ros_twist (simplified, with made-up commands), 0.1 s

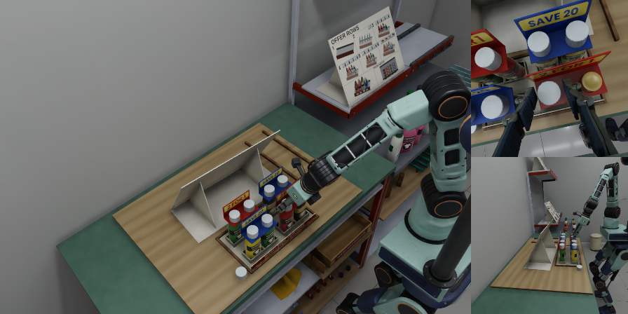R 394 259 159, 46 0 -89, 0 -100 0, 47. Base. Camera -187 918 1239, 56 -44 -70, -66 -75 -6

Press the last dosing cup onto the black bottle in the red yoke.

twist: {linear: {x: 0.000, y: 0.000, z: 0.000}, angular: {x: 0.00, y: 0.00, z: 0.00}}
gripper: {position: 0.047}
cmd_vel: {linear: {x: 0.000, y: 0.000}, angular: {z: 0.00}}
